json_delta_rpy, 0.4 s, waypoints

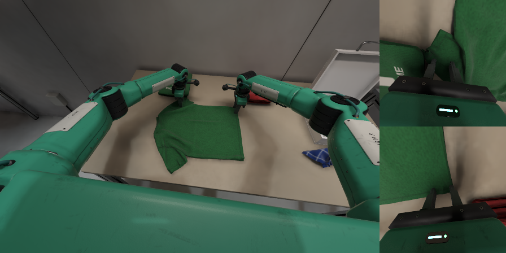R 743 -177 815, 1 0 -100, 100 6 1, 35. L 753 151 815, 1 0 -100, -100 -1 -1, 34. Base. Head 8 55. Camera 127 10 1475, 56 8 -82, 14 -99 0

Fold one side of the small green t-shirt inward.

{"right": {"position": {"x": -0.1, "y": -0.3, "z": -2.3}, "rotation": {"roll": 0.1, "pitch": -0.3, "yaw": 0.0}, "grip": 0.29}, "left": {"position": {"x": 0.1, "y": -0.2, "z": -4.2}, "rotation": {"roll": -0.1, "pitch": 0.4, "yaw": 0.0}}}
